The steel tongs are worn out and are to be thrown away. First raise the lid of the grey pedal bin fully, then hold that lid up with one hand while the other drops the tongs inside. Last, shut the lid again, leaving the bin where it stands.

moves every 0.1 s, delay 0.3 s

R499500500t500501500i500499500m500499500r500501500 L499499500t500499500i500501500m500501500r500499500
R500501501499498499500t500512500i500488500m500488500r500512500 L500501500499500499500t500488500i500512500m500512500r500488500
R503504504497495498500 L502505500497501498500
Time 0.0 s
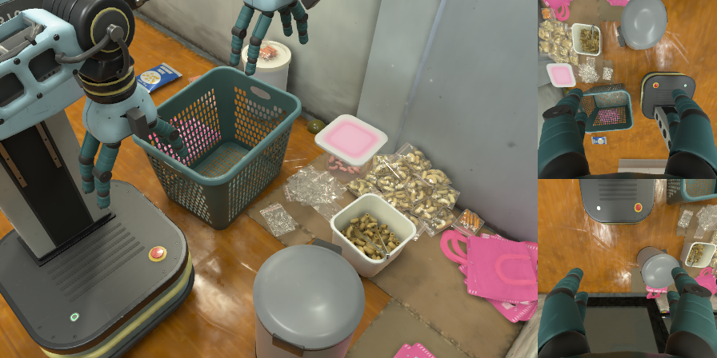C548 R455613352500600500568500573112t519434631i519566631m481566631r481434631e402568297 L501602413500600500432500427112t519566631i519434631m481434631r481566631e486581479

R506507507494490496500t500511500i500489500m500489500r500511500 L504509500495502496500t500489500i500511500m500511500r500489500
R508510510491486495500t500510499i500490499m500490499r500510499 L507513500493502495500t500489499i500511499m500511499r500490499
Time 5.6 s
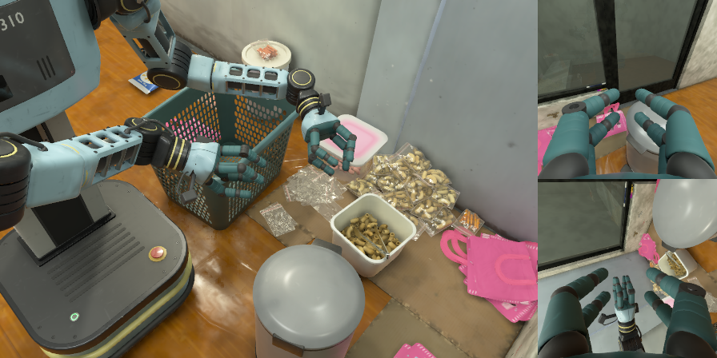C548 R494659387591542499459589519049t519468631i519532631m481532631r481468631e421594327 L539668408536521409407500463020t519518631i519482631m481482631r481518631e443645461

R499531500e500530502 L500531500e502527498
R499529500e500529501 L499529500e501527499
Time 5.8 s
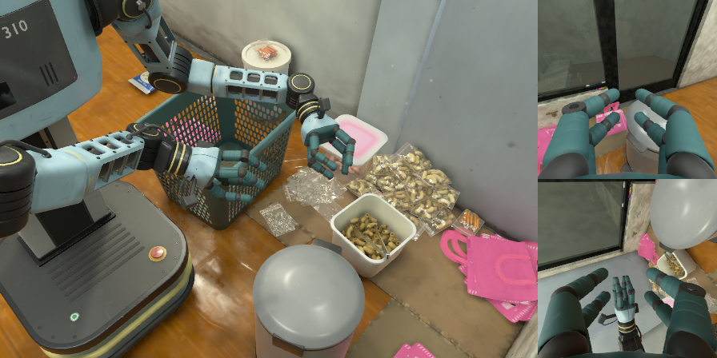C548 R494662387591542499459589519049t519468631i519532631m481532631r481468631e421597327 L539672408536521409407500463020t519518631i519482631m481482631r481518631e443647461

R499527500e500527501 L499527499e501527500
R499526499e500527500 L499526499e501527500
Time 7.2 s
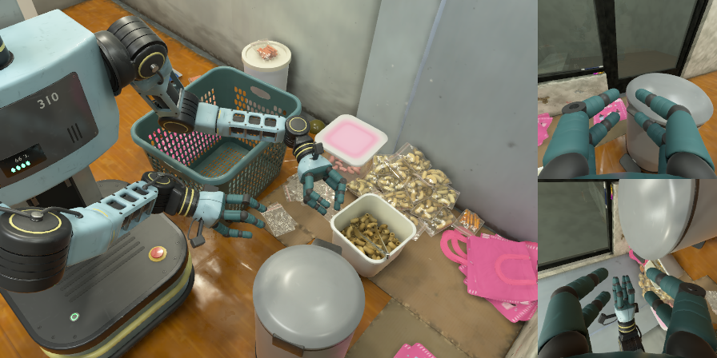C548 R494695387591542499459589519049t519468631i519532631m481532631r481468631e421629328 L539704408536521409407500463020t519518631i519482631m481482631r481518631e444679461

R500527500e500527501 L499526500e501527500
R500526500e500527501 L500526500e501527500
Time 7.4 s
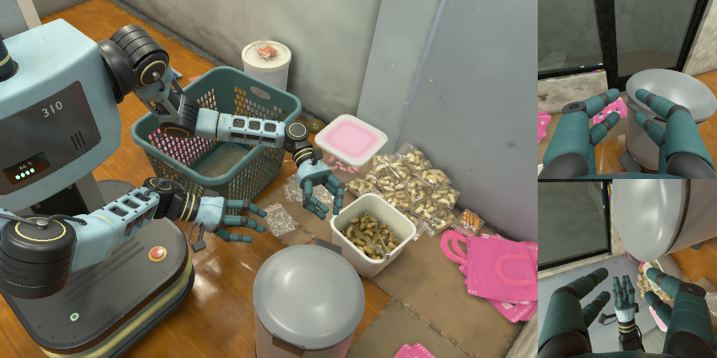C548 R494699387591542499459589519049t519468631i519532631m481532631r481468631e421633328 L539709408536521409407500463020t519518631i519482631m481482631r481518631e444683461

R500524500e500526500 L500524500e501527500
R499520500e500523499 L500520500e500526501
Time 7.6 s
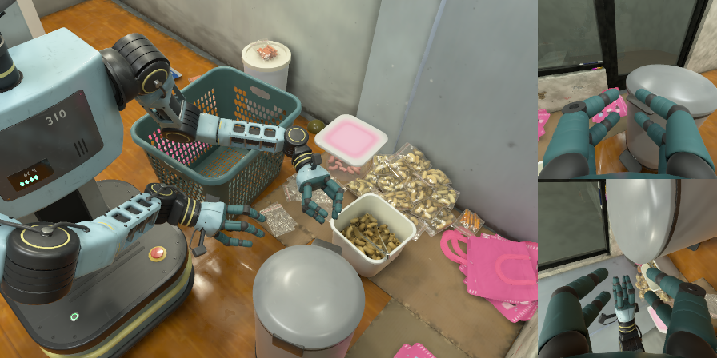C548 R494704387591542499459589519049t519468631i519532631m481532631r481468631e421638328 L539713408536521409407500463020t519518631i519482631m481482631r481518631e444688461

R499515500e500518498 L499515500e500521502
R499509500 Le500514501
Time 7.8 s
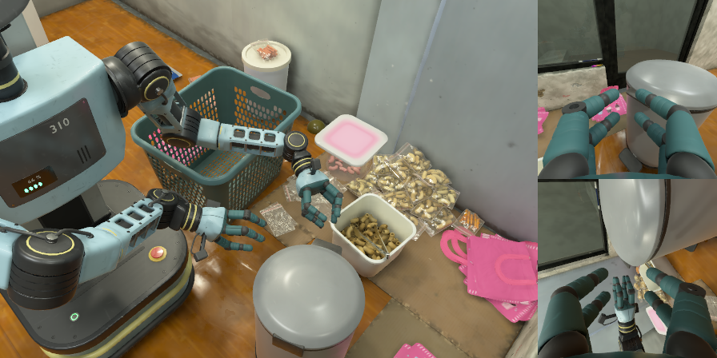C548 R494708387591542499459589519049t519468631i519532631m481532631r481468631e421642328 L539718408536521409407500463020t519518631i519482631m481482631r481518631e444692461

hold
hold
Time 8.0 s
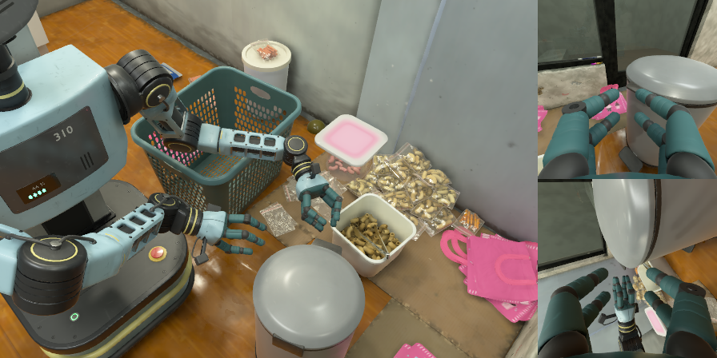C548 R494712387591542499459589519049t519468631i519532631m481532631r481468631e421646327 L539721408536521409407500463020t519518631i519482631m481482631r481518631e444697461

hold
R500501498 L501501491
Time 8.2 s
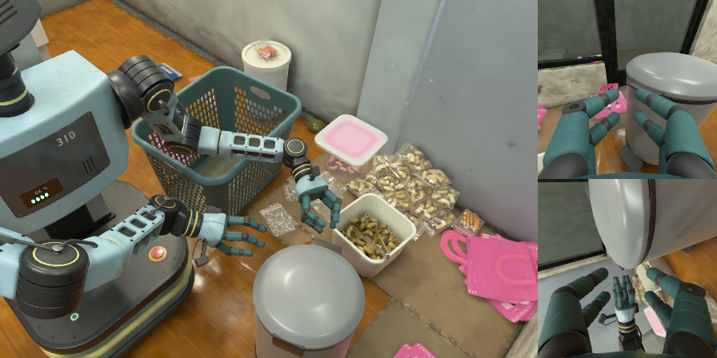C548 R494713387591542499459589519049t519468631i519532631m481532631r481468631e421649327 L539723408536521409407500463020t519518631i519482631m481482631r481518631e443699461

R501502496e498507497 L501502482
R501502496 L502502475
L501501473
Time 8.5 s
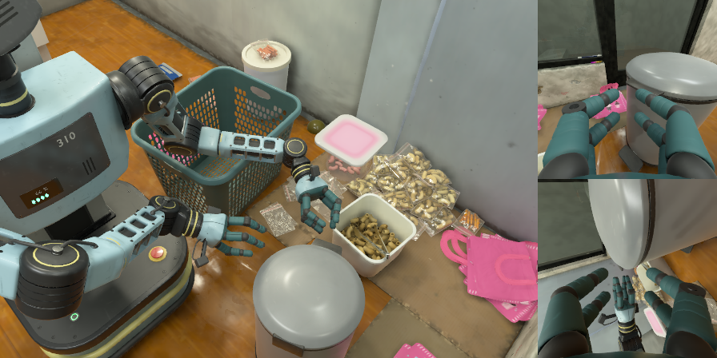C548 R494713387591542499459589519049t519468631i519532631m481532631r481468631e421649327 L539723408536521409407500463020t519518631i519482631m481482631r481518631e443700461

R501500498e498505497 L501499476
R501500498e497508496 L500497480
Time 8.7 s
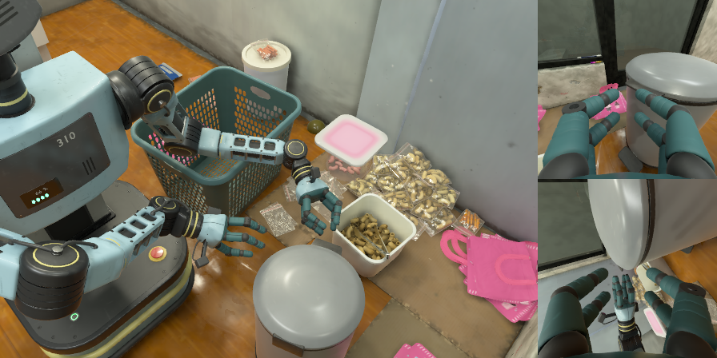C548 R494713386591542499459589518049t519468631i519532631m481532631r481468631e420650327 L539723406536521409407500463020t519518631i519482631m481482631r481518631e444700460

R502500498e496508494 L500490487
R503500498e496510495 L500484493
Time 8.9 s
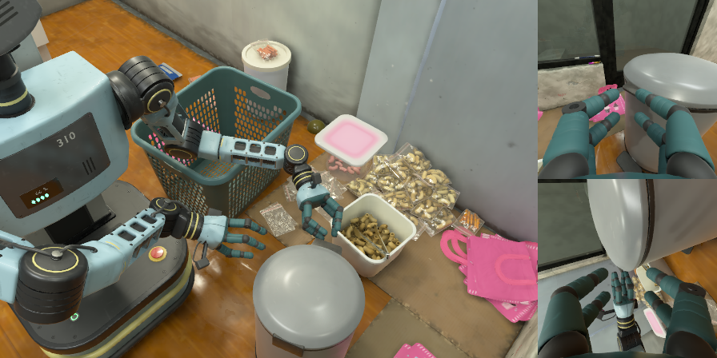C548 R494714386591542499459589519049t519468631i519532631m481532631r481468631e420651326 L540724401536521409407500463020t519518631i519482631m481482631r481518631e444701458

R505500497e496509495 L499476497
R506499495e496509495 L499471498
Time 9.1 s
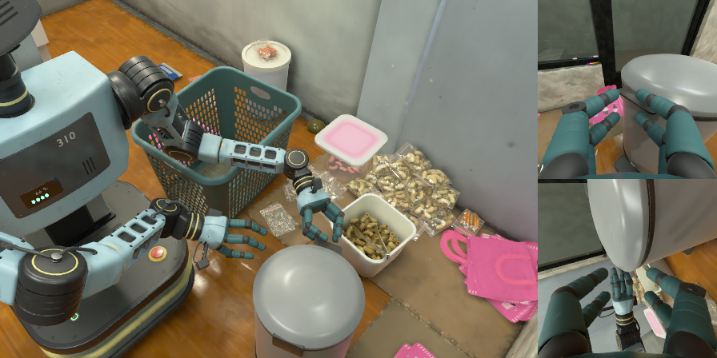C548 R494714386591542499459589518049t519468631i519532631m481532631r481468631e420652325 L540723397536521409407500463020t519518631i519482631m481482631r481518631e445701457

R508496493502500499500e493513491 L499467497
R510492490505500497500e490513485 L498464496
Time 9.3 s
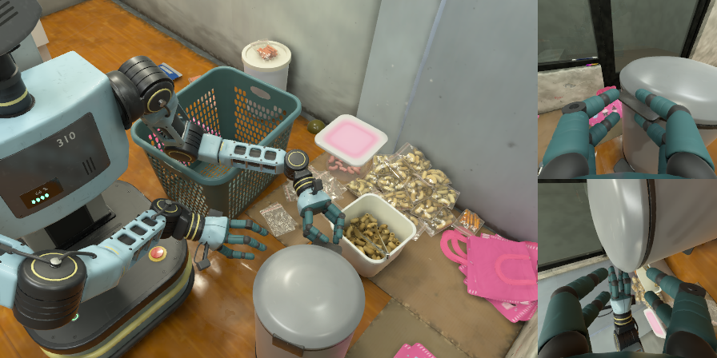C548 R495714385591542499459589518049t519468631i519532631m481532631r481468631e419653325 L540721396536521409407500463020t519518631i519482631m481482631r481518631e445701457

R512488486509500496500e489512482 L497462494
R512483483512500494500e489505479 L496462493
